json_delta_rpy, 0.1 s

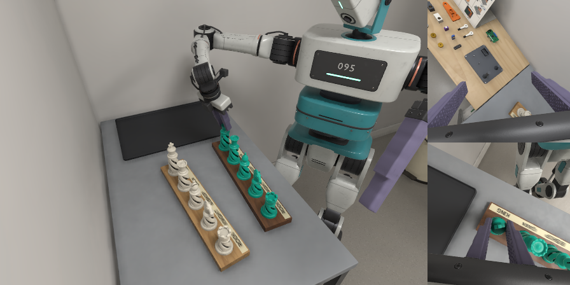R 289 -346 935, -36 10 -93, 27 96 0, 28. L 701 187 1220, 55 -14 -82, 38 -83 40, 128. Camera 1008 80 1506, -65 -44 -62, -55 84 -1

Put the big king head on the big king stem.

{"right": {"position": {"x": -0.2, "y": 0.0, "z": 0.0}, "rotation": {"roll": -0.1, "pitch": 0.1, "yaw": -7.1}, "grip": 0.00}}
